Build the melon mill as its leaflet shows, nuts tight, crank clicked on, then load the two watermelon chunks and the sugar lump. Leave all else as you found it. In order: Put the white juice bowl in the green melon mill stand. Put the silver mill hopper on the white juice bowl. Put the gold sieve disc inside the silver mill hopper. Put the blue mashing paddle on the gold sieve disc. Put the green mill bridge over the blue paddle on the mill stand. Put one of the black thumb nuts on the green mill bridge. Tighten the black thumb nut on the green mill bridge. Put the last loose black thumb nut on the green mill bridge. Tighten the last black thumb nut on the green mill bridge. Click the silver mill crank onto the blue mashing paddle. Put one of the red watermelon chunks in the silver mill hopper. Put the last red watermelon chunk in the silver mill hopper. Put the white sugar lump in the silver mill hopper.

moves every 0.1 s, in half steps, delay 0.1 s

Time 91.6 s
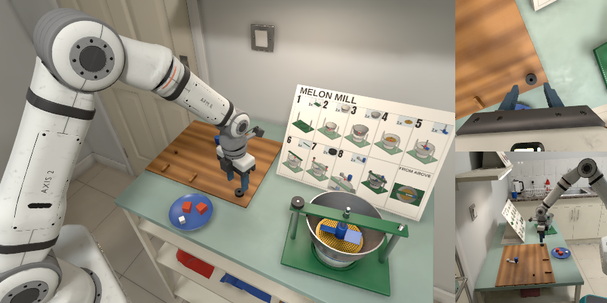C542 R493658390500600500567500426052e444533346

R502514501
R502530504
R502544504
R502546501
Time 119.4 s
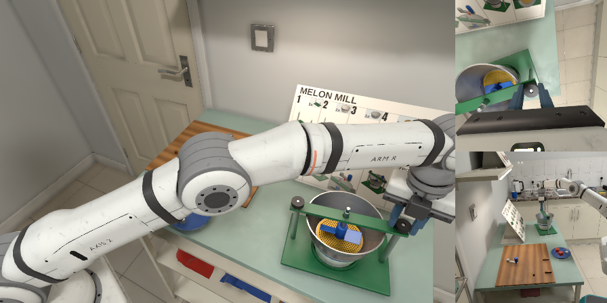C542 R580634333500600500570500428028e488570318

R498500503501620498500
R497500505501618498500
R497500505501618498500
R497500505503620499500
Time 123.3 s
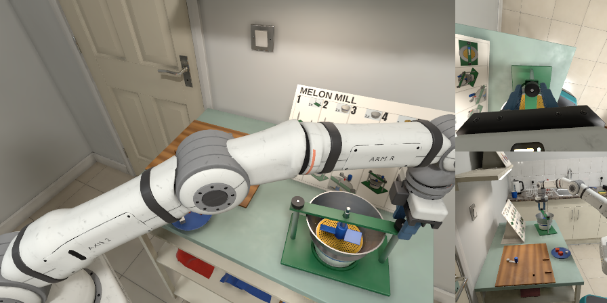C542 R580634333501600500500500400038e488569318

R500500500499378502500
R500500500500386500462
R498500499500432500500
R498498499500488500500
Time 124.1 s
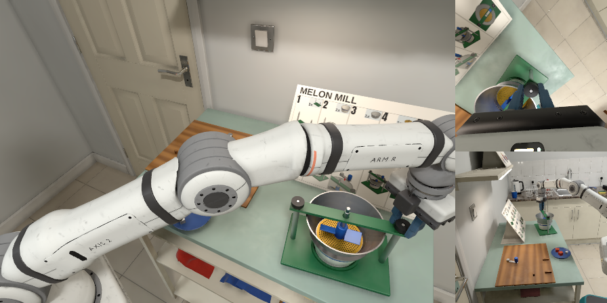C542 R580634333500600500518500402028e488570318

R497500505503626499500
R497500505503626499500
R497500505503626499500
R497500505503626499500
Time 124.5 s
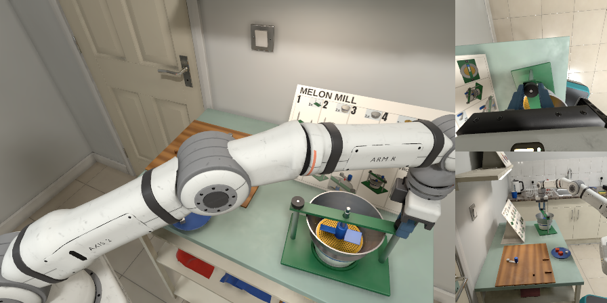C542 R580634333500600499435500424028e488570318

R497500505503624499500
R499500506503624499500
R499500506503626499500
R499500506501626498500
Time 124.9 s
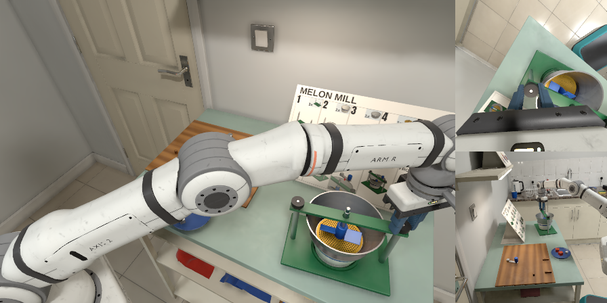C542 R580634333500600499400500501028e488571318

R499500506501626498500
R499500506502624497500
R499500506502624497500
R499500506501618498500
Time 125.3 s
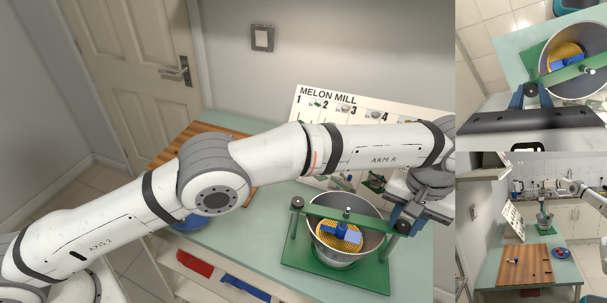C542 R580634333500600500437500577028e488570318

R499500506500578500500
hold
R500500504500508500500
hold
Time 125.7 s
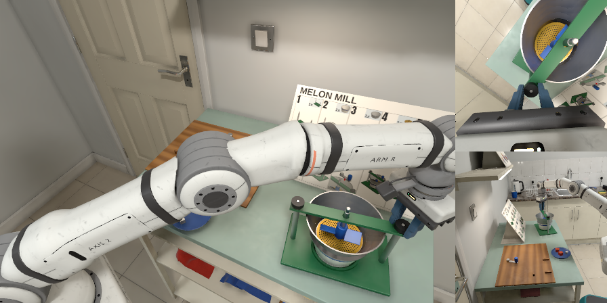C542 R580634333500600500466500594028e488570318

hold
R500500500500500500500
hold
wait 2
R501500503500494500515
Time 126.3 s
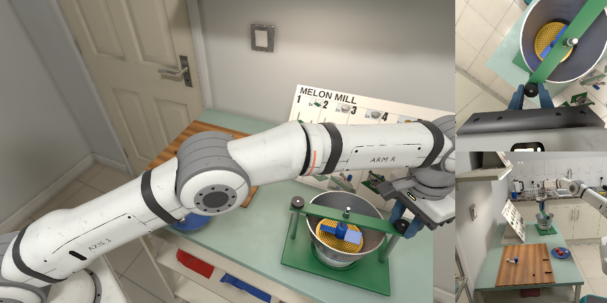C542 R580634333500600500466500594028e488570318

R500500504500482500510
R500500504500446500500
R499500502500410500500
R498498499500392500500
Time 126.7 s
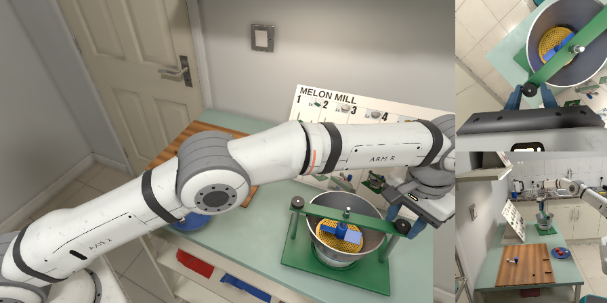C542 R580634333500600500435500576038e488570318

R500498500500396500462
R500498500500438500500
R498500503500490500500
R498500503500548500500
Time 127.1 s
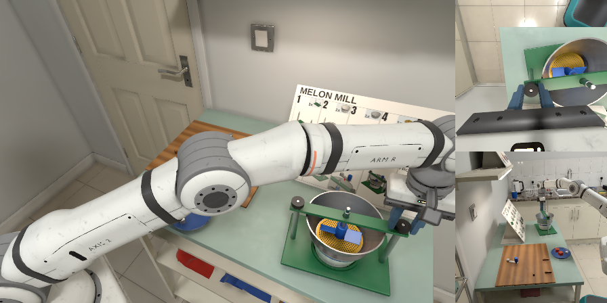C542 R580634333500600500408500540029e488570318

R498500503500590500500
R498500503500612500500
R496500502500612500500
R496500502502576501500
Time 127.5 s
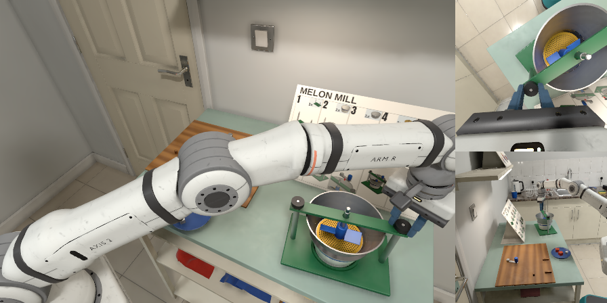C542 R580634333500600500453501588029e488570318

hold
hold
R495500504500506500500
hold
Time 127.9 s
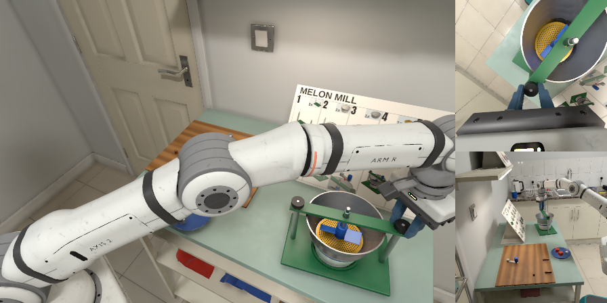C542 R580634333500600500465500594029e488570318

hold
R498500503500502500514
R499496502500500500500
R499478502
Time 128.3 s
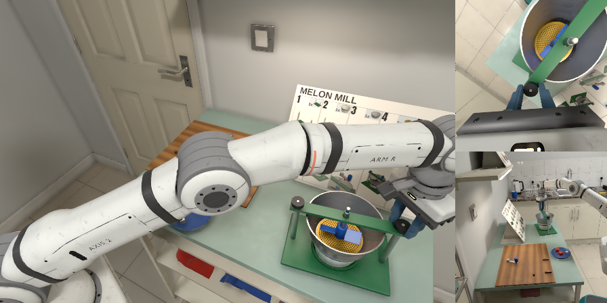C542 R580634333501600500464500593041e488570318

R498456503500498500500
R482436522500484500500
R464426544500468500500
R448424567500454500500
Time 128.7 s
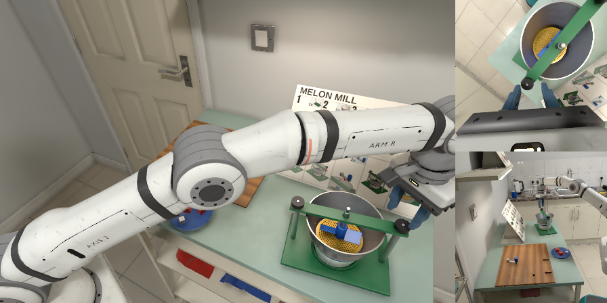C542 R577623338501600500454500589043e485564320

R438428579500444500500
R431440589500438500500
R428452592499436502500
R428468592499434502500
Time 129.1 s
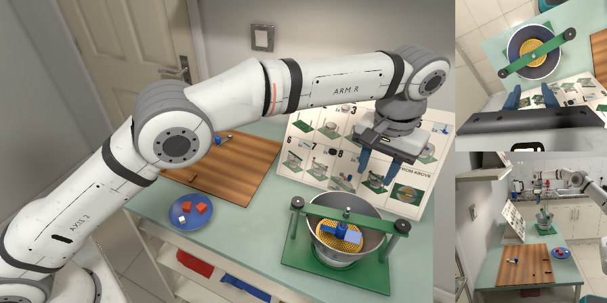C542 R563610355501600500421501562043e474550327

R430480591500432500500
R431492589500432500500
R434500586500434500500
R435510584499434502500
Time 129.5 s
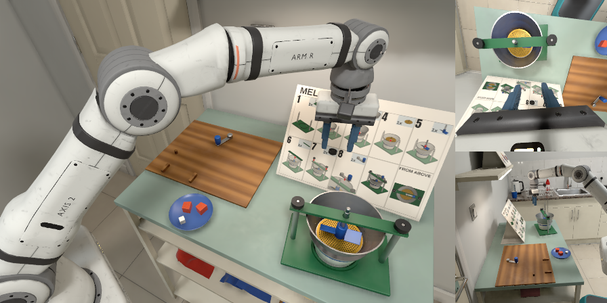C542 R548608374501600500402501517043e464542334

R438514582499432502500
R439518580499432502500
R440520579502434501500
R440524578502434501500
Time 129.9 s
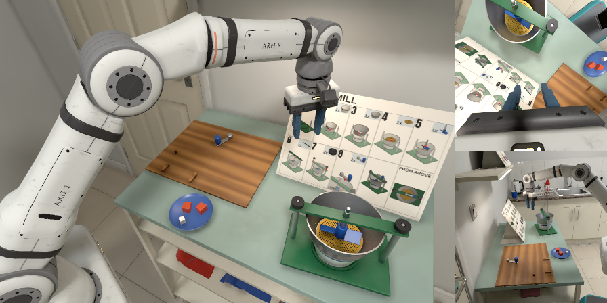C542 R536611390500600500405500469043e457540341

R443526578500432500500
R445530579500432500500
R445534579500434500500
R444536576499434502500
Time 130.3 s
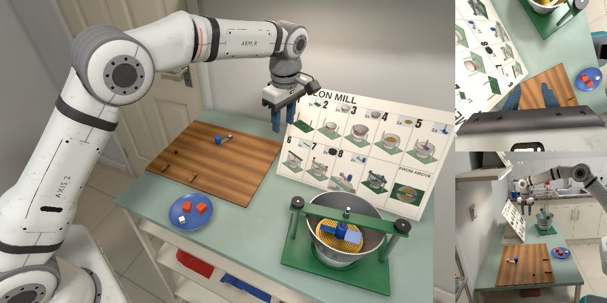C542 R524617406501600500430500428043e453540349

R446538577500432500500
R447540580500432500500
R447544580500434500500
R446546582500434500500
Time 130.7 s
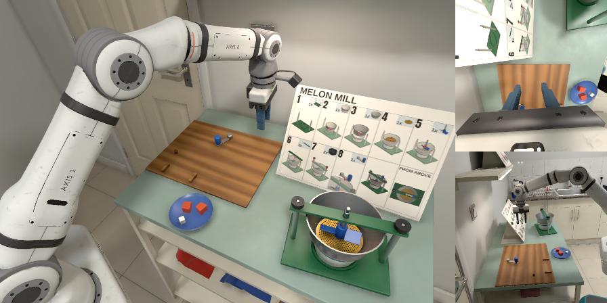C542 R512626423501600500472500404043e450544358

R446550582500432500500
R445554586500432500500
R444558588500434500500
R442562591499434502500
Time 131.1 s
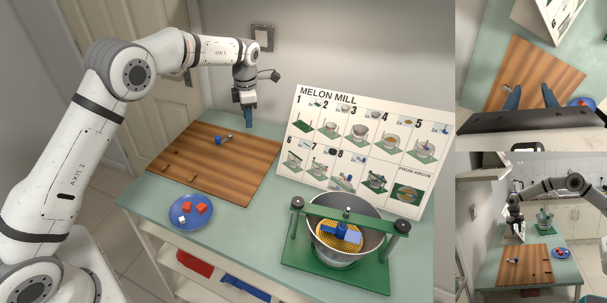C542 R501637440501600500520499402043e447552369

R440566590500436500500
R441570588502442501500
R448568581502450501500
R462558559500462500500
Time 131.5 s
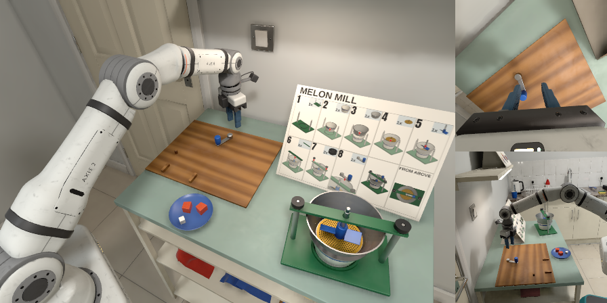C542 R489651458500600500559500419043e444566381

R476544535500476500500
R491522515
R498508503503496499500
R500500500
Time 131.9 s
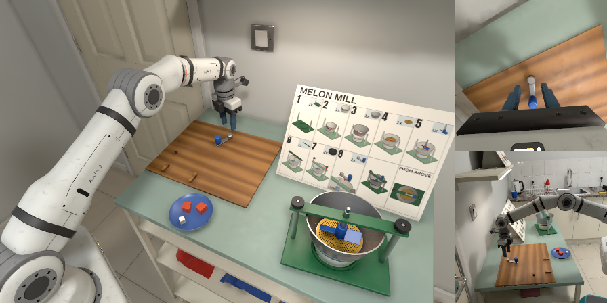C542 R486657463500600500567500426043e443572385

R498498499500500500500
hold
hold
R500516500500502500500
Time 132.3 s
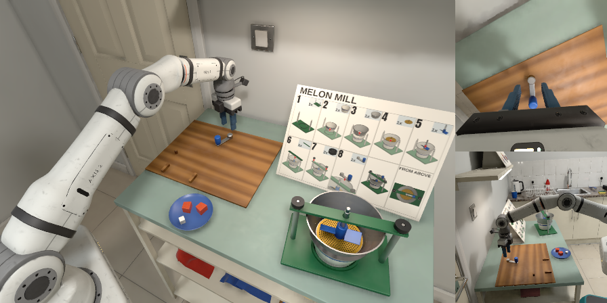C542 R486657463500600500567500426043e443572385

R502534501
R502548501500502500500
R500548500
R498544499
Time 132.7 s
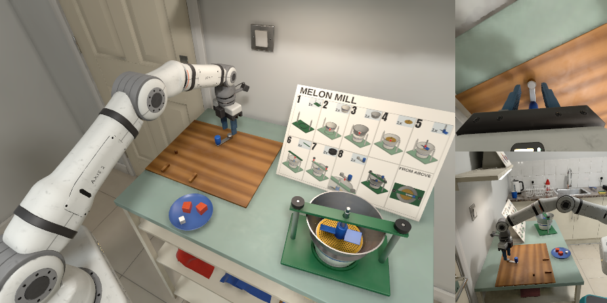C542 R486666463500600500566500425043e444576386

R500538500500500500460
R500522500500500500460
R500506500500500500460
hold
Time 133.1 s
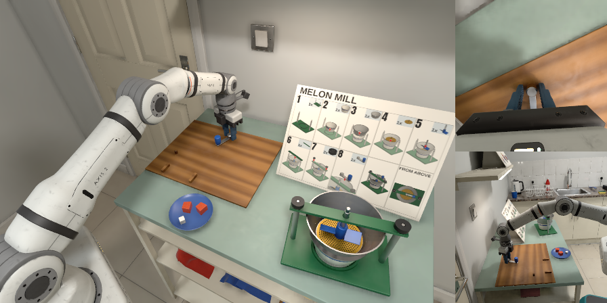C542 R486671463500600500566500425023e444579387

hold
hold
R501496498
R502480497
R506458490
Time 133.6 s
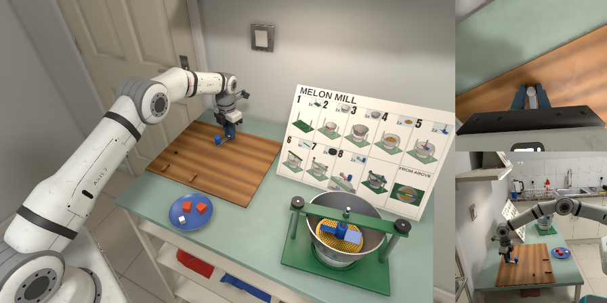C542 R486670463500600499566499425021e444578387

R519440465
R533432438
R544432417
R547434407500502500500
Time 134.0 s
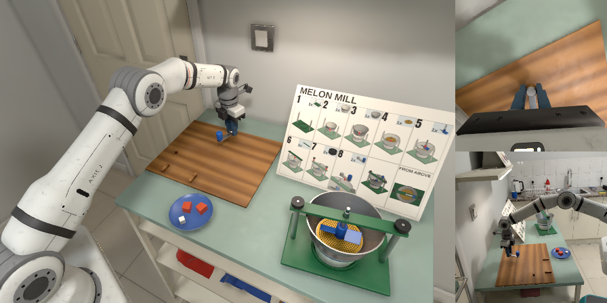C542 R491659455500600500566500425021e446564379

R550438402500514500500
R550440402500528500500
R550442402499542502500
R550442402499550502500
